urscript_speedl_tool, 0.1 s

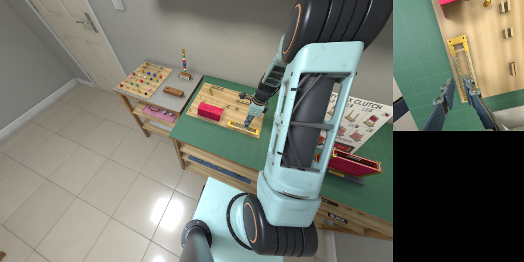R 293 629 435, 1 100 -1, 39 1 92, 22. Base. Camera 720, 0 85 52, 100 0 0

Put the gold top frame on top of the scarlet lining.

speedl(in_tool([0.005, -0.002, 0.078, 0.00, 0.00, 0.00]), a=5)
rq_move(214)
set_base([0.000, 0.000, 0.00])
